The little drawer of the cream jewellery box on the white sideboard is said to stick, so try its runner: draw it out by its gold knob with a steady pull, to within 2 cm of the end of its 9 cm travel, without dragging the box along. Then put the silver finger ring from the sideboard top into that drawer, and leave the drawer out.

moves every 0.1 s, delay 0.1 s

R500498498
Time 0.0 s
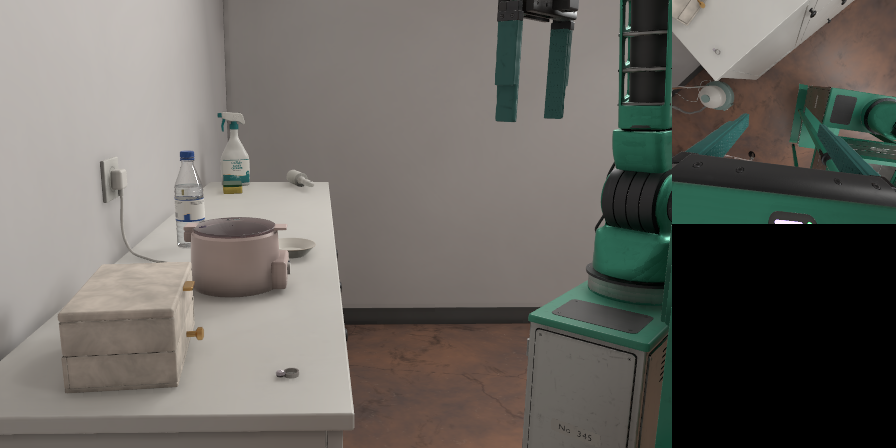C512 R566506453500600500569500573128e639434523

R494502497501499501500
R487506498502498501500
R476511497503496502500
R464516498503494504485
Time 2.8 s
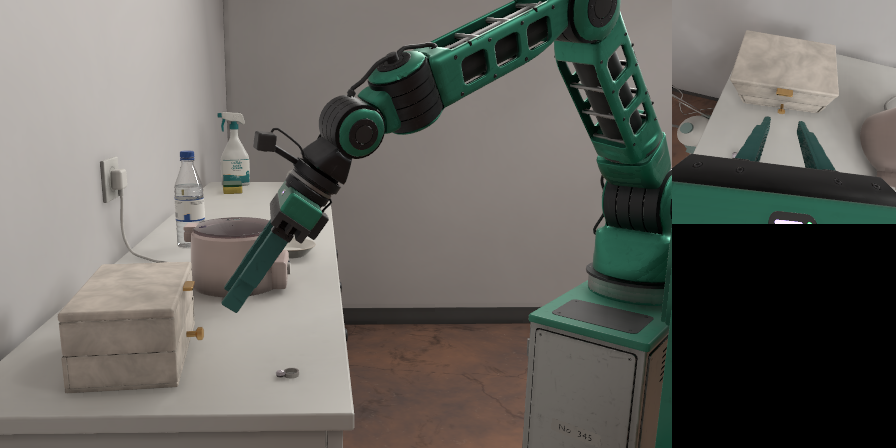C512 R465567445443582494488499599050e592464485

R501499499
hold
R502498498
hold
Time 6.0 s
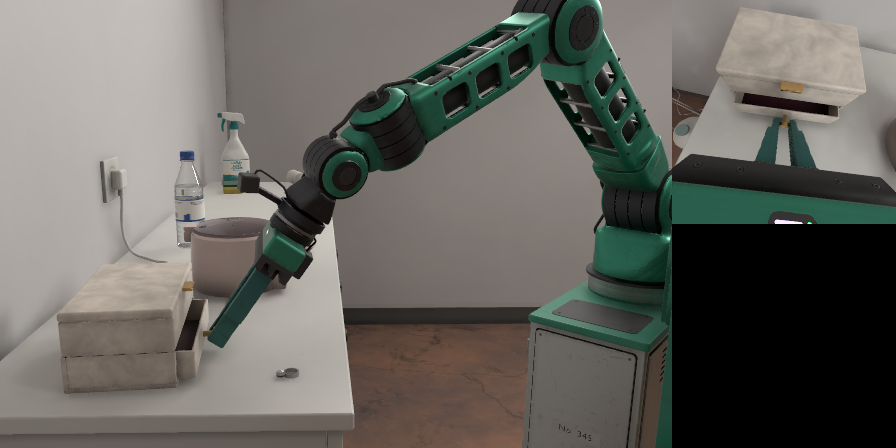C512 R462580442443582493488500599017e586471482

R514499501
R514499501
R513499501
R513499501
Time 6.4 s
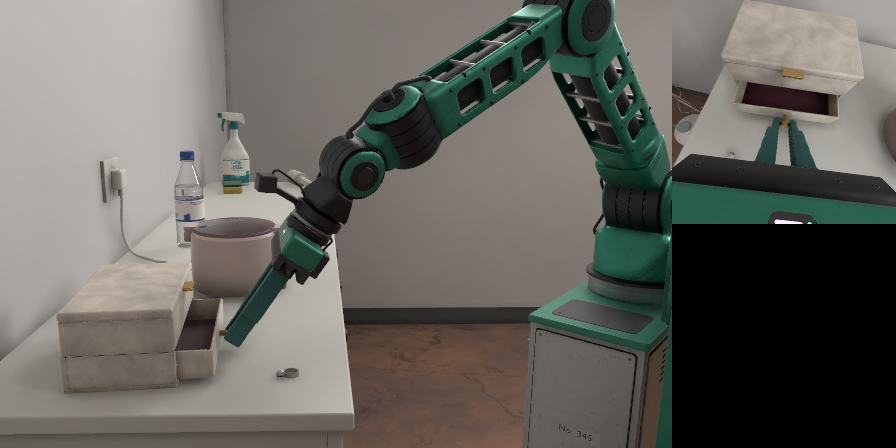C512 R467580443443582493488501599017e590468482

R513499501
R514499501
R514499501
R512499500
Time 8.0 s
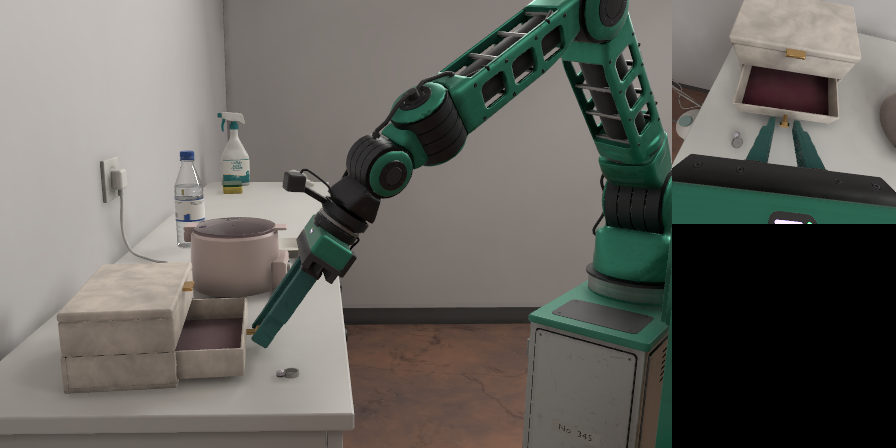C512 R475579444443582493488500599032e595464483

R510487500500500499505
R515481499500499496500
R518478497501499491505
R516481492502499487500
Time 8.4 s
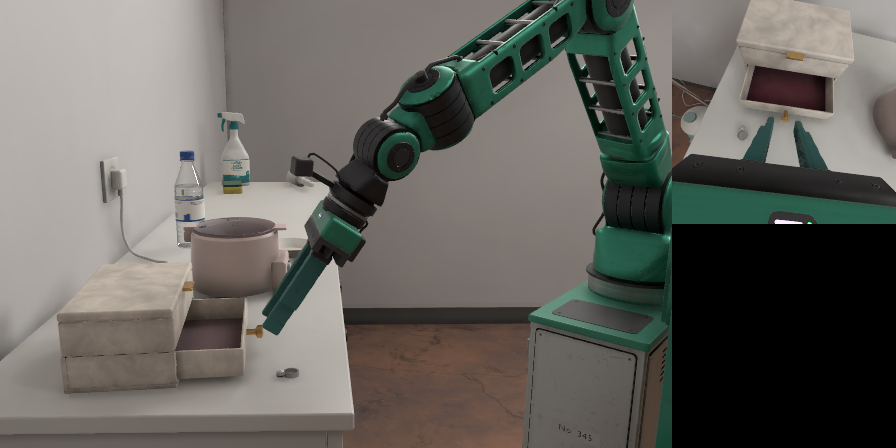C512 R480572444448585493487500599042e598459486

R513486487502498484504
R509491485502498482500
R507494483503498481500
R506497481503498481500
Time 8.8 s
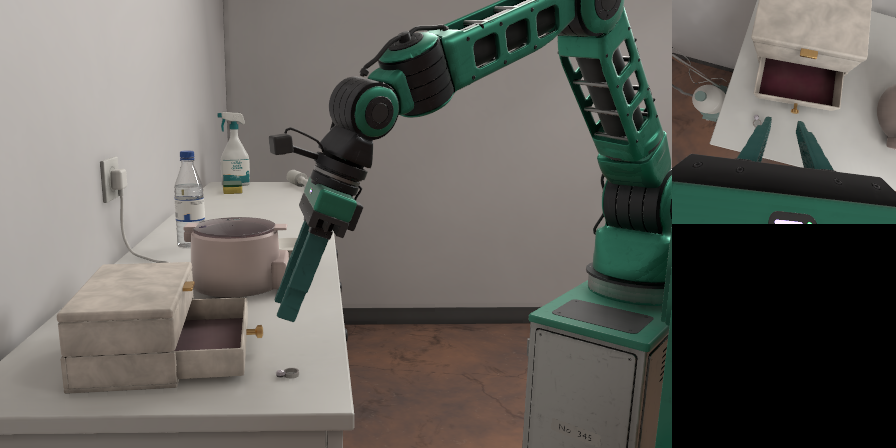C512 R485568438470595495485500599046e592464486

R506498479503498482500
R505499478503499483500
R505500476502498483500
R503503481501499488500
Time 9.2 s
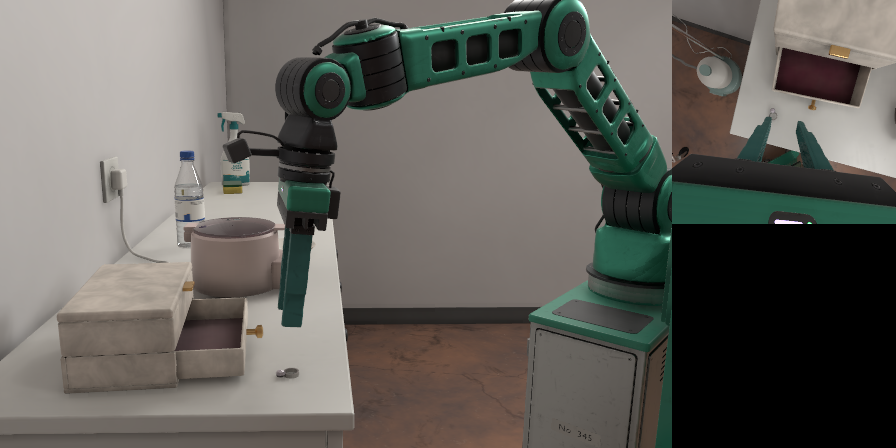C512 R487567429495600499482500598046e577480482

R501506486
R502506489500500498500
R501505496
hold
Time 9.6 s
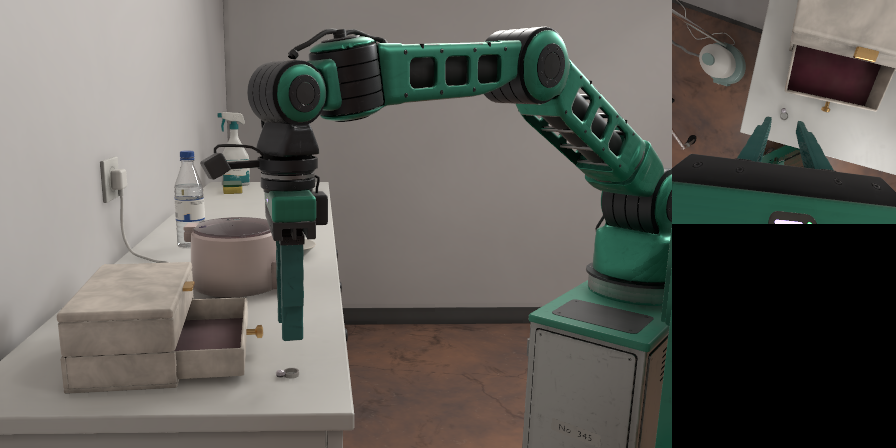C512 R487570425501600500482500598046e573487480

R501500499
hold
R501500499
hold
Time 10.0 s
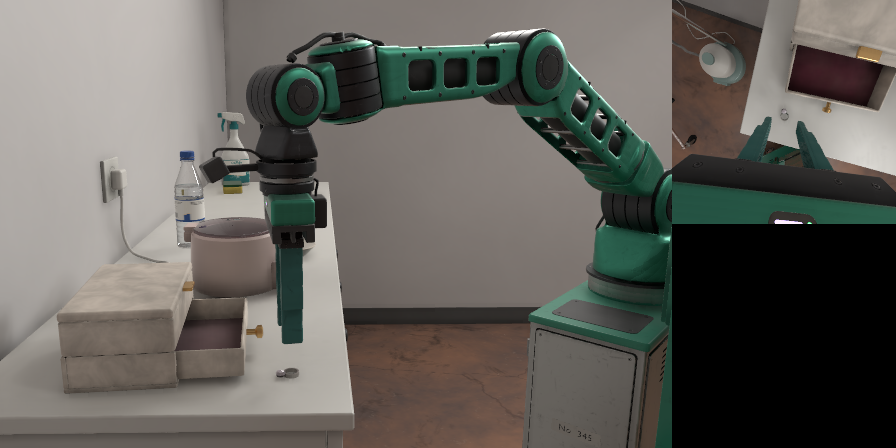C512 R487570425501600500482500598046e573487480

hold
R501505500500498501496
R501513500500497501490
R501521499501495500500
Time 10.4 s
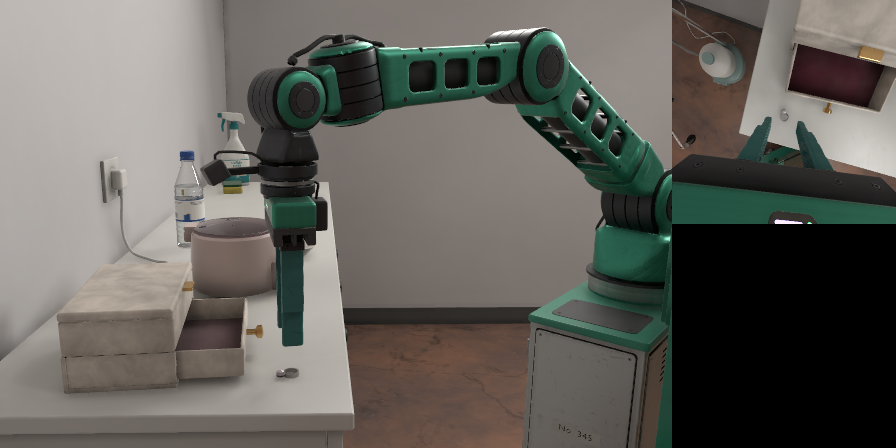C512 R487572425500600500480500598046e573487480

R501525499501495500500
R501522500500496501500
R501517500
R501511499500500500500
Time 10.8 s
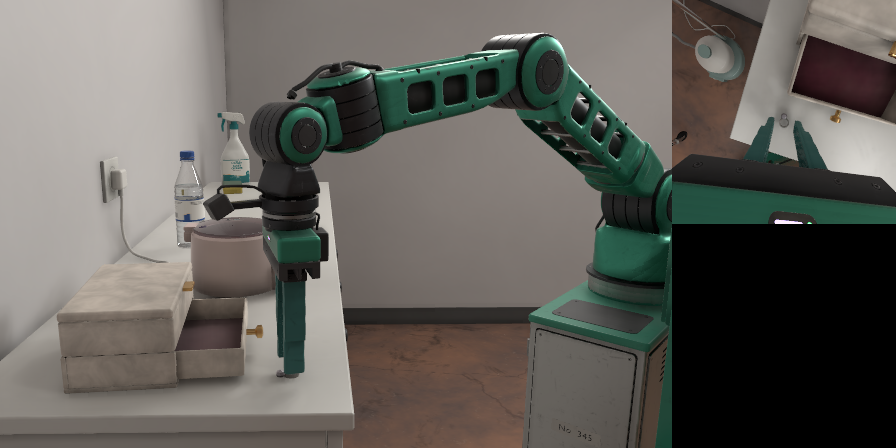C512 R487582425500600500474500597036e572489479

R501507499
hold
hold
hold
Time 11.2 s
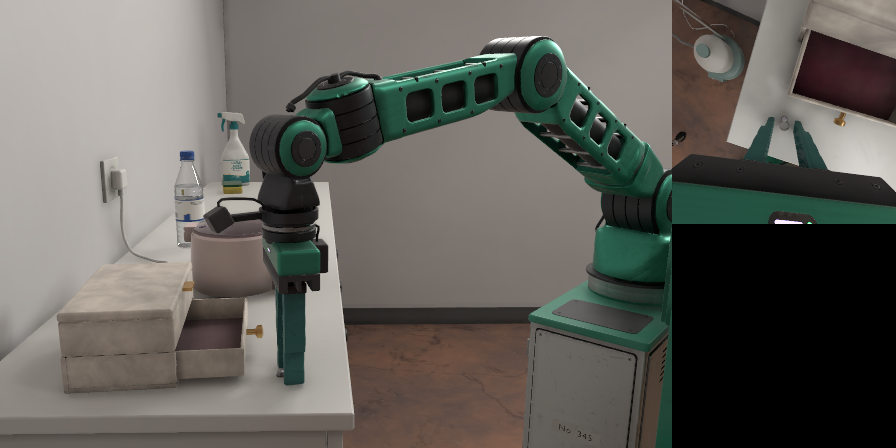C512 R487584425500600500475500597036e572490479

R501500499500500500464
hold
hold
R501499500
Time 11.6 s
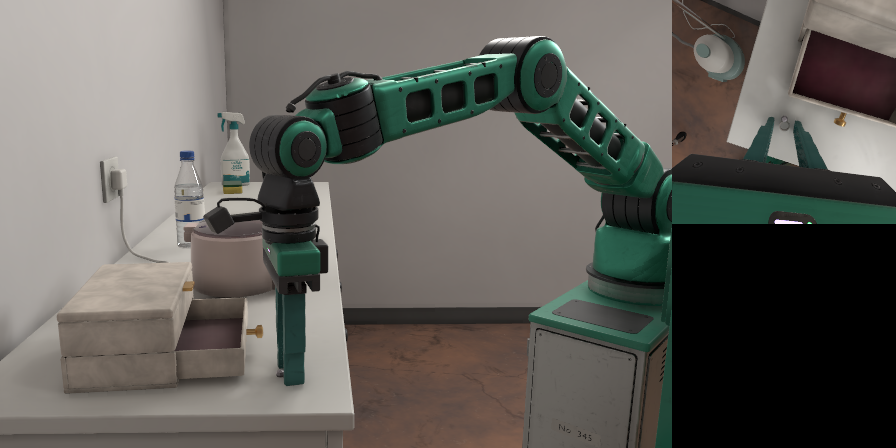C512 R487584425500600500475500597020e572490479

hold
hold
hold
hold
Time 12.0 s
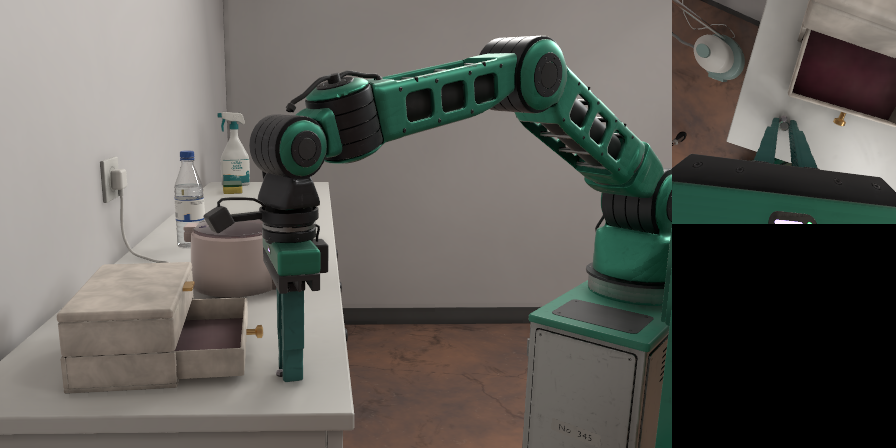C512 R487584425500600500475500597019e572490479

R501493499
R501485500
R498475501500501501500
R493469504500502502500
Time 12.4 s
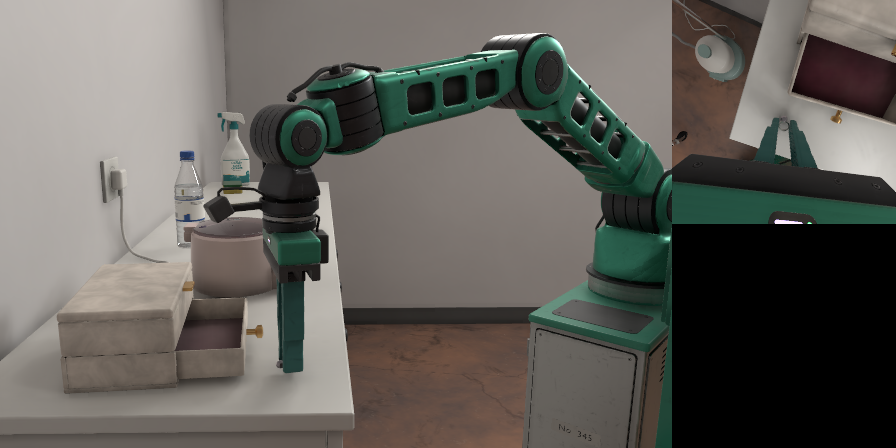C512 R487578425499600500475500597019e573488479

R483465511499504504500
R474467518499506506500
R466475524499507507500
R463483526499506507500
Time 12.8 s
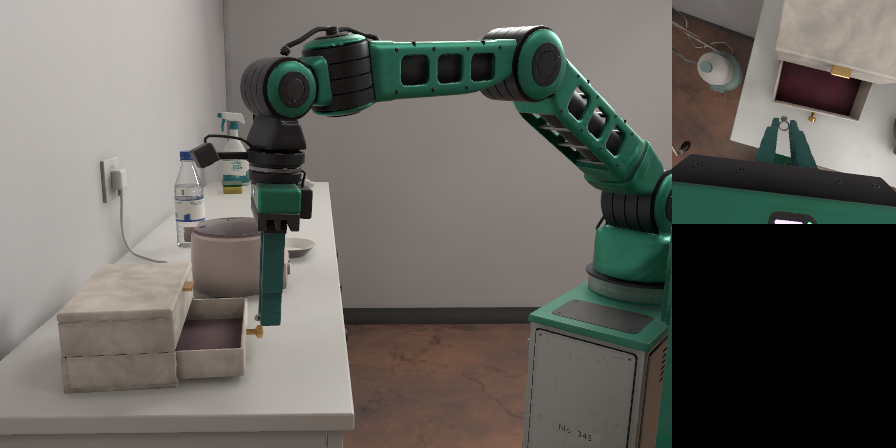C512 R476565432492600499483500599019e572486483

R465493525499504506500
R469498522500503504500
R479504515
R488508510
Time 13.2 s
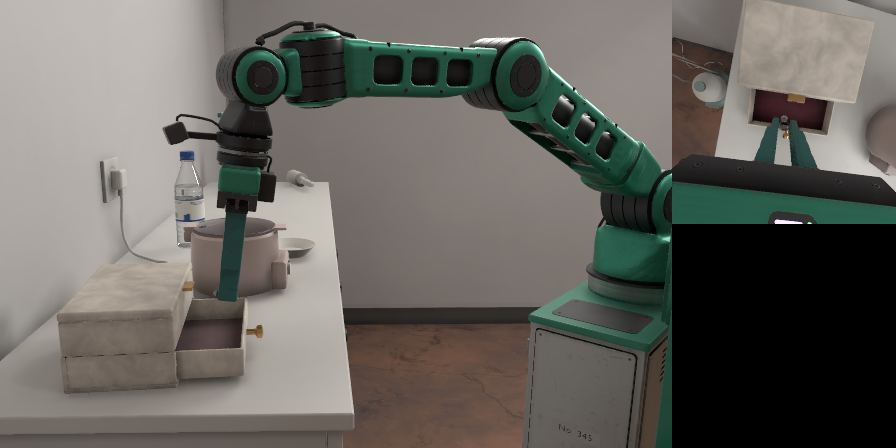C512 R463564441487599499488500599019e566491487

R495507503500500501500
R499505500
hold
hold
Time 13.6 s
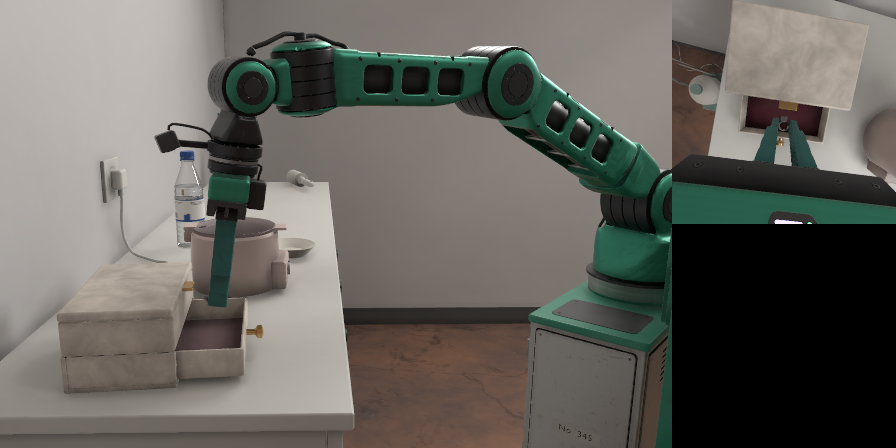C512 R462567442486599499488500599019e565492487

hold
R502506500
R502513500
R501520500
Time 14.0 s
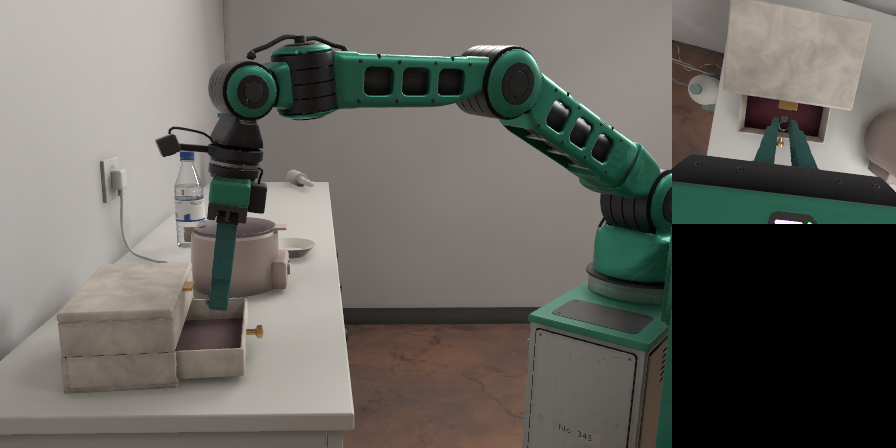C512 R462569442486599499488500599019e565492487

R501525499
R501523499
R502517499
R501511500
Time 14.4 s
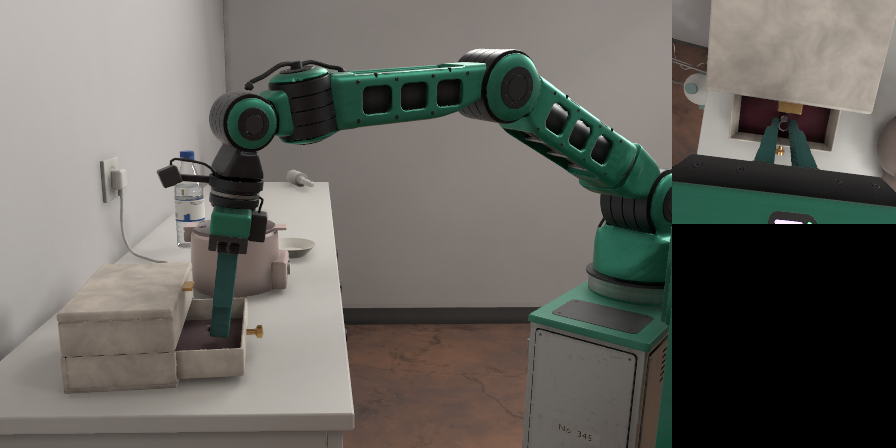C512 R462578442486599499488500599019e565494486

R501507500
hold
hold
hold
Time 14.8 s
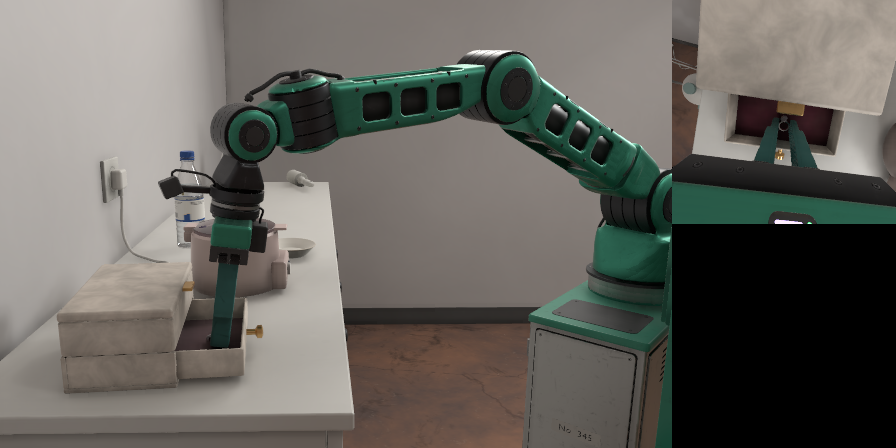C512 R462580443486599499488500599019e564494486

R501500499500500500514
hold
hold
hold
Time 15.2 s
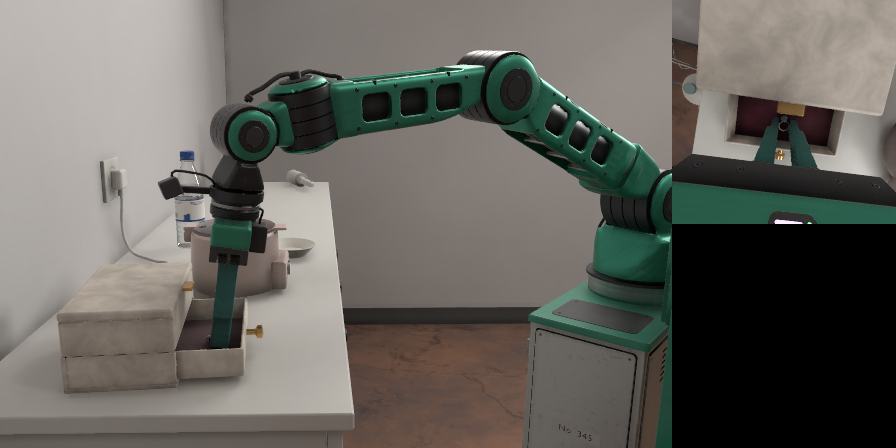C512 R462581442486599499488500599033e564494486

hold
hold
R502495500
R503488500
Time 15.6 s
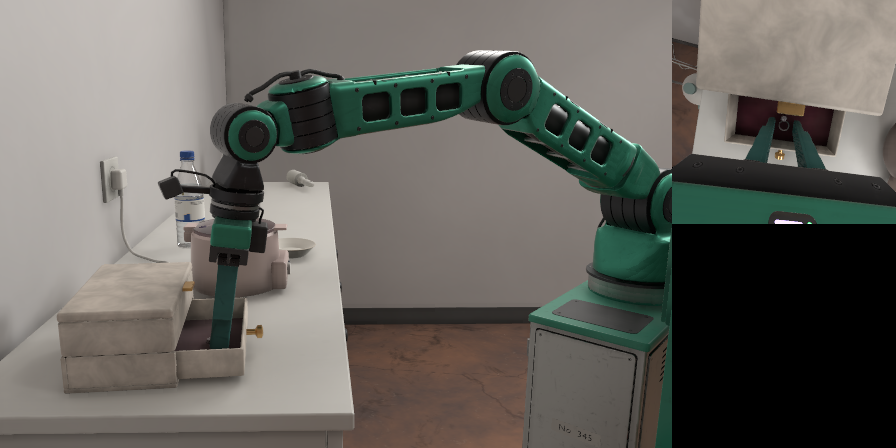C512 R462580442486599499488500599033e564494486

R504478500
R505468499
R507458500500500500534
R511449500
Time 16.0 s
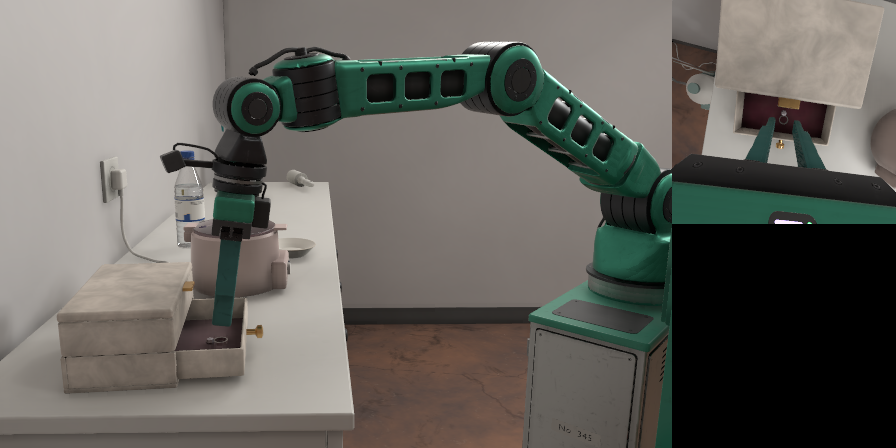C512 R464568443486599498488500599033e567489487

R517450501500500500540
R523455501500500500540
R525465502501500500540
R522477502501500500540
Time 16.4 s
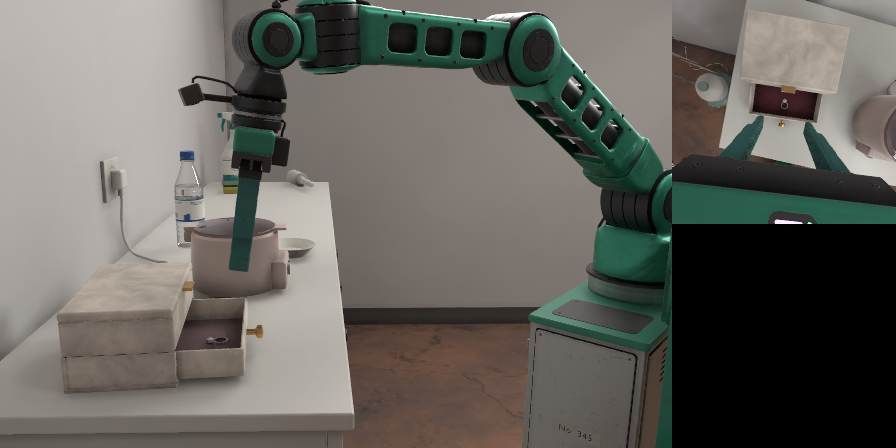C512 R472549444485599498488500599104e575477490

R516487501500500499524
R510492501
R505496500
hold
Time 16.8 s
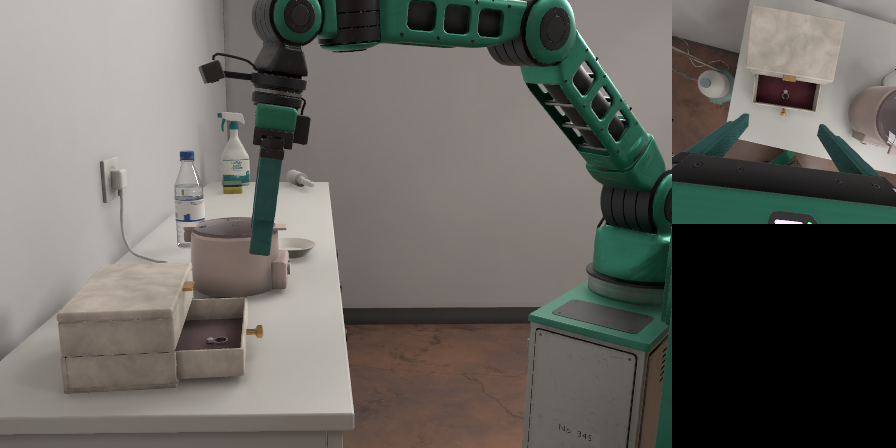C512 R476545444486599498488500599128e579472491

hold
R501500499
hold
hold
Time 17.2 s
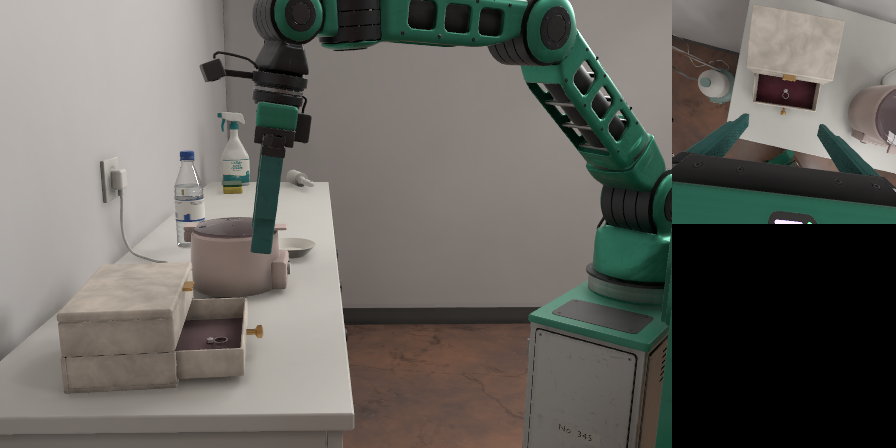C512 R476545444486599498488500599128e579472491

hold
hold
hold
hold
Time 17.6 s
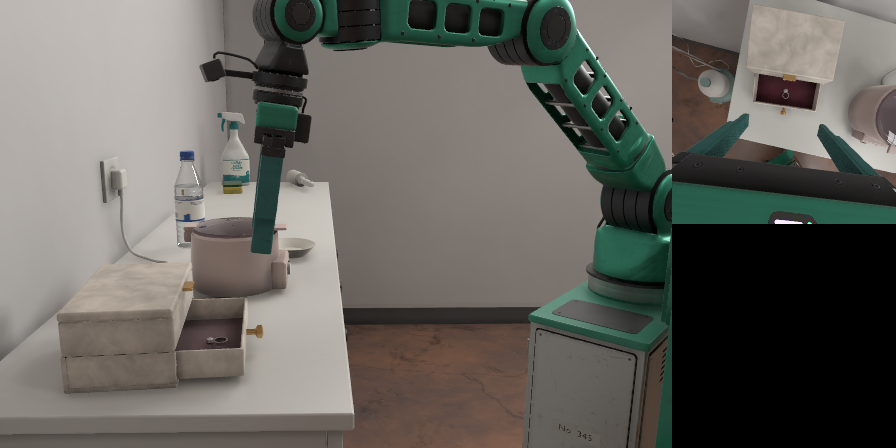C512 R476545444486599498488500599128e579472491

hold
hold
hold
hold
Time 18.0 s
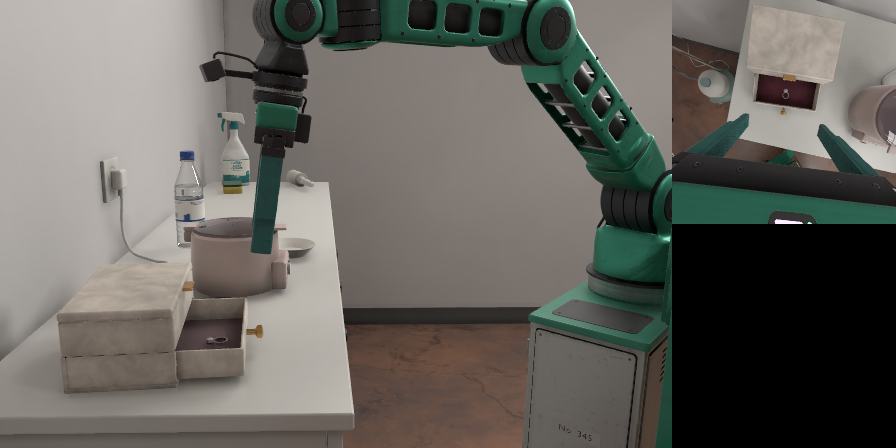C512 R476545444486599498488500599128e579472491

hold
hold
hold
hold
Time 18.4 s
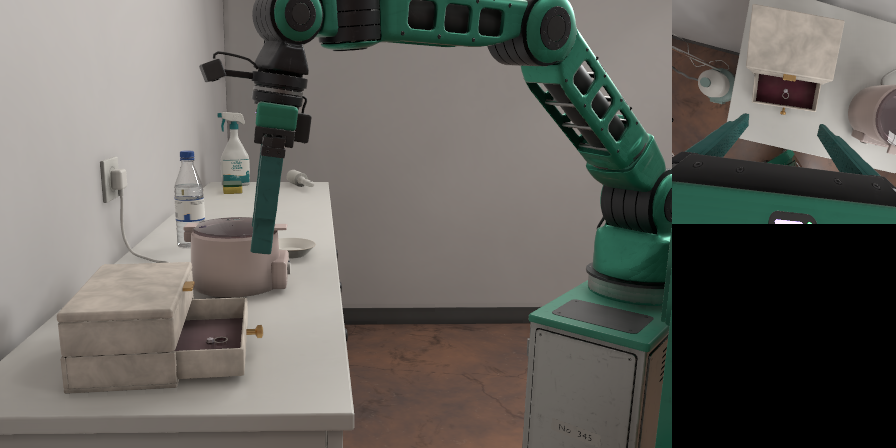C512 R476545444486599498488500599128e579472491

done
